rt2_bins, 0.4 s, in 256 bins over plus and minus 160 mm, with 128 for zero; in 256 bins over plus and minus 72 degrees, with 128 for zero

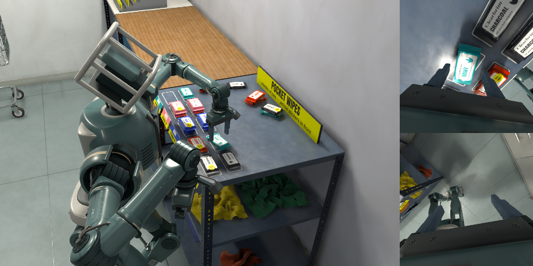R 279 -333 249, -1 0 -100, -9 -100 0, 110. L 364 323 49, 0 -1 -100, -77 -64 0, 73. Base. Camera 355 -1083 1065, -4 81 -58, 100 6 1

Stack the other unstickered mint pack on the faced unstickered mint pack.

0 128 128 128 128 128 128 0 127 131 122 128 128 128 85 128 128 128
